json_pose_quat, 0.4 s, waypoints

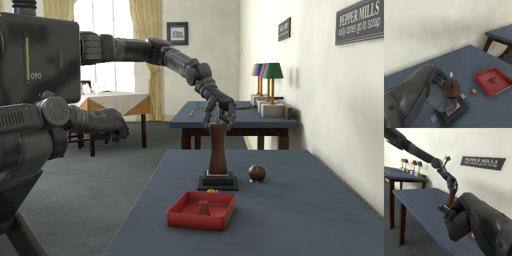R 279 36 165, -9 65 -75, 57 65 50, 0, tips 21 44 80, 17 48 124, 6 43 75, -10 41 66, -22 39 60. L 464 290 179, 8 -57 -82, -99 -14 0, 32, tips 15 -15 124, 15 -78 125, 6 -45 63, -10 -43 56, -22 -42 51. Base. Camera 975 -861 355, -46 88 -14, 89 46 -1
{"right": {"position": [0.279, 0.036, 0.165], "rotation": [0.146, -0.265, -0.898, -0.321], "gripper": 0.000, "thumb": [0.021, 0.044, 0.080], "index": [0.017, 0.048, 0.124], "middle": [0.006, 0.043, 0.075], "ring": [-0.010, 0.041, 0.066], "little": [-0.022, 0.039, 0.060]}, "left": {"position": [0.464, 0.290, 0.179], "rotation": [0.196, 0.721, -0.626, 0.226], "gripper": 0.032, "thumb": [0.015, -0.015, 0.124], "index": [0.015, -0.078, 0.125], "middle": [0.006, -0.045, 0.063], "ring": [-0.010, -0.043, 0.056], "little": [-0.022, -0.042, 0.051]}, "base": [0.000, 0.000, 0.000]}

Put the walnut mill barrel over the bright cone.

{"right": {"rotation": [0.147, -0.265, -0.897, -0.321], "thumb": [0.021, 0.044, 0.081], "index": [0.016, 0.048, 0.124], "ring": [-0.010, 0.041, 0.067], "little": [-0.022, 0.039, 0.059]}, "left": {"position": [0.464, 0.293, 0.180], "gripper": 0.039, "thumb": [0.015, -0.008, 0.125], "index": [0.015, -0.084, 0.125], "middle": [0.006, -0.044, 0.064], "ring": [-0.010, -0.043, 0.057], "little": [-0.021, -0.042, 0.051]}}
